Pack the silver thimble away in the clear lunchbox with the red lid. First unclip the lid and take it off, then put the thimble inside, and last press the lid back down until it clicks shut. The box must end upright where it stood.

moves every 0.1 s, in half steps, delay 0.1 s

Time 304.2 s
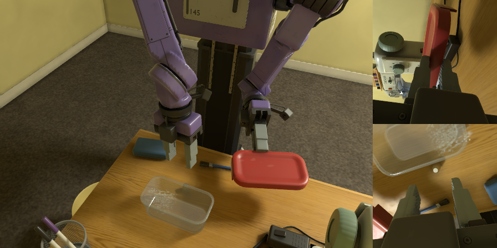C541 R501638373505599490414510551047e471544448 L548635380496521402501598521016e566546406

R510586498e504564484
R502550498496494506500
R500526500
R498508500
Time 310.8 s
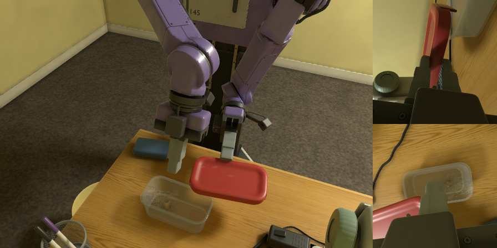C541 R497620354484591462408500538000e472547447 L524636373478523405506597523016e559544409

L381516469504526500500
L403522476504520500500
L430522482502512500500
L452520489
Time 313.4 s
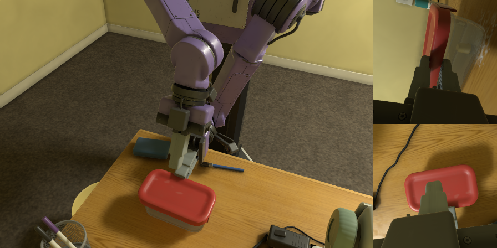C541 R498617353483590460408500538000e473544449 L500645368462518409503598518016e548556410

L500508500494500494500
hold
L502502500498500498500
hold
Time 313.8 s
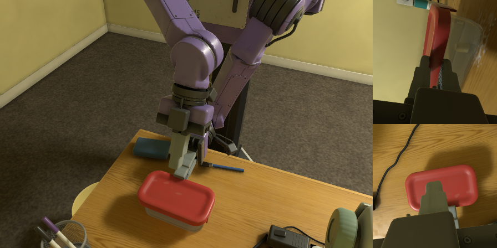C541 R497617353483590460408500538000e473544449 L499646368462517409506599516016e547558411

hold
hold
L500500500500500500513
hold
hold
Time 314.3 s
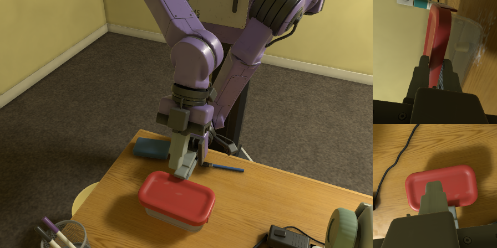C541 R497617353483590460408500538000e473544449 L499646368462516409506599515030e547558411

hold
L500500502
L506498516
L517494528500500500511
L547482527e530482487
R500504500e494508498 L580468516500500500511e546464483
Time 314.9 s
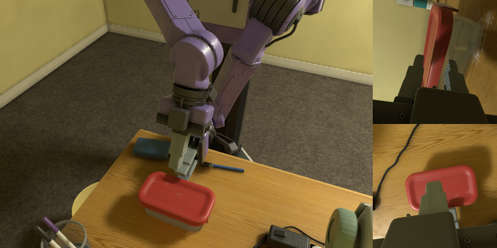C541 R497617353483590460408500538000e473544449 L500646369462516409506599516032e548558411

R500524500e486520492 L604456501
R500552500e486534488 L618450491498500500512
R498588502e490548484 L620446485
R498612502e490566482 L618446483498500500506
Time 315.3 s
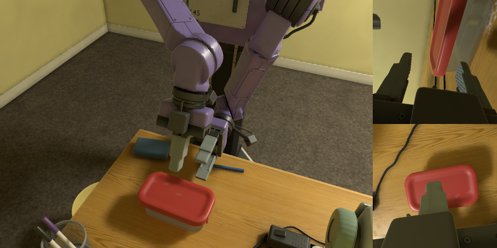C541 R498619353483590460408500538000e472546448 L512642371462517409506599516063e556551408

R498618502e494572482 L604452485
R500610502 L582462488
R500584502 L552476491
R500558502e504540492 L526488497500498500500
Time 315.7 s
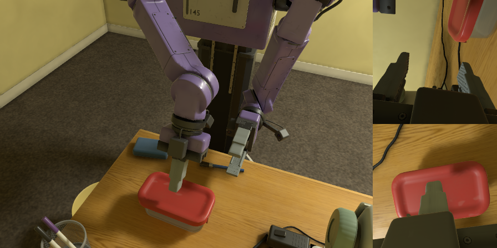C541 R497635353483590460408500538000e471557445 L530633369462516409506599515070e565541408

R500534502e496528496 L510496498
R500522502e494522496
R498518500e498518496
R500520500e500514500
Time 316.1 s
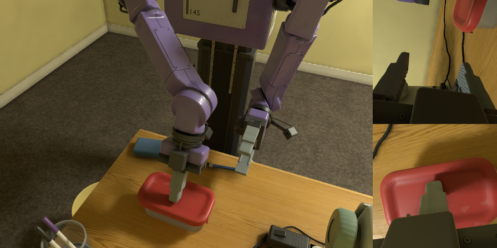C541 R497645353483590459408500538000e471562444 L535631368462516409506599515070e567540408

R500526500e502518498
R500528500
hold
R498528502
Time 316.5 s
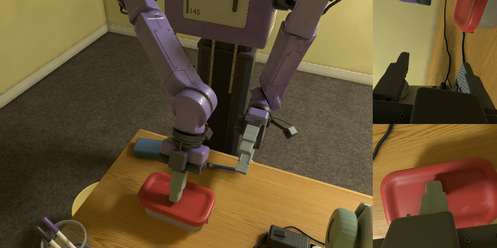C541 R497645353483589458408500538000e471563444 L535631369462516409506599515070e567540408

hold
hold
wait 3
L496504492
L496504490
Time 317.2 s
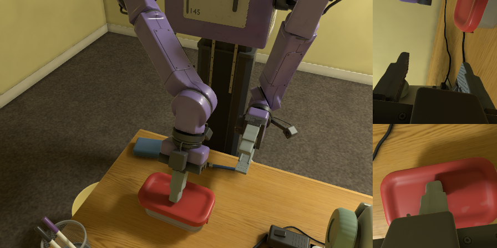C541 R497645353483589458408501538000e471563444 L535631369462516409506599515070e567540408

hold
L498504492
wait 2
R498510500
R498492500504500500510
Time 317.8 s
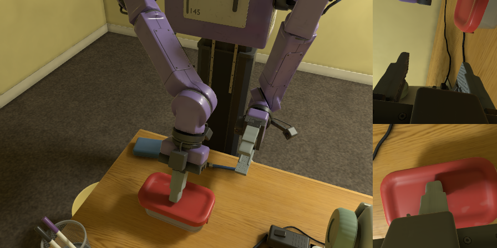C541 R497645353483589458408501538000e471563444 L535631368462516409506599515070e566540408

R500468502504500500507
R500442502502500500537
R504410512
R507394520500500500540e480428515
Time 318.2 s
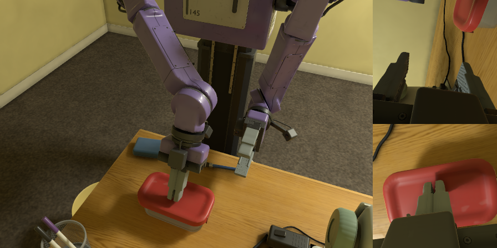C541 R497642353483590460408500538009e470560444 L534632367462516409506599515070e566540408

R507402522500500500531
R508422518
R504450510
R504474506
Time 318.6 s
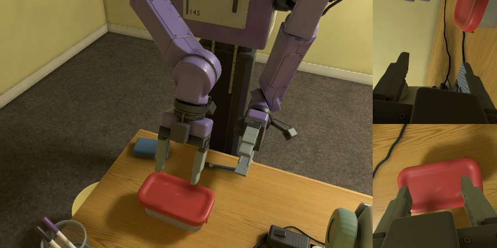C541 R498627356483590459408500538071e467549447 L535631367462516409506599515070e566540408

hold
hold
hold
hold
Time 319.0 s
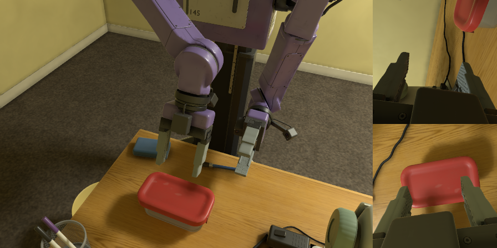C541 R499623357483590459408500538071e467547448 L535631367462516409506599515070e567540408

hold
hold
hold
hold
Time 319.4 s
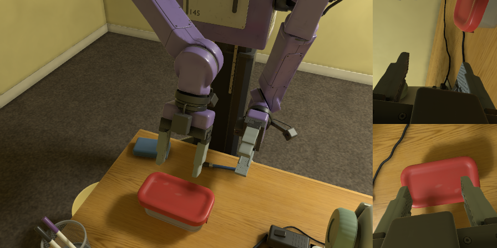C541 R499623357483590459408500538071e467547447 L535631367462516409506599515070e566540408

hold
hold
hold
hold
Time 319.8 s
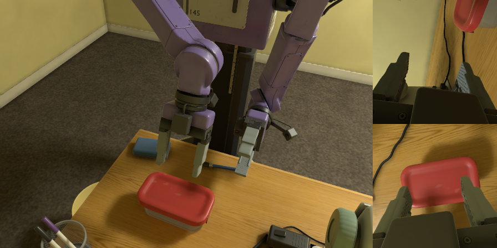C541 R499623357483590459408500538071e467547447 L535632367462516409506599515070e566540408

done
